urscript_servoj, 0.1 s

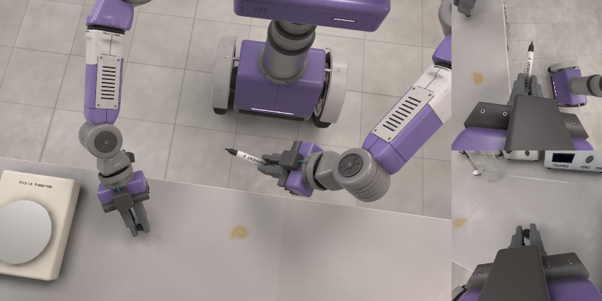R joints 38 70 32 52 -4 26 -66, 718 -320 41, 69 34 -64, 44 -90 -1, 16. L joints 6 68 32 61 -11 62 -88, 555 -62 111, -17 -61 -77, -96 26 0, 15. Torso joints 205. Camera 732 -129 850, -26 -3 -97, -14 99 0
servoj([0.6566, 1.2209, 0.5669, 0.9162, -0.0764, 0.4474, -1.1490]) # right
rq_move(211) # right
servoj([0.0962, 1.1898, 0.5570, 1.0586, -0.1974, 1.0898, -1.5365]) # left
rq_move(215) # left
set_torso([0.205])

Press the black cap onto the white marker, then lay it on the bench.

servoj([0.6663, 1.1827, 0.5831, 0.9447, -0.0436, 0.5002, -1.1061]) # right
rq_move(255) # right
servoj([0.1072, 1.1660, 0.5499, 1.0905, -0.1872, 1.0435, -1.4956]) # left
rq_move(255) # left
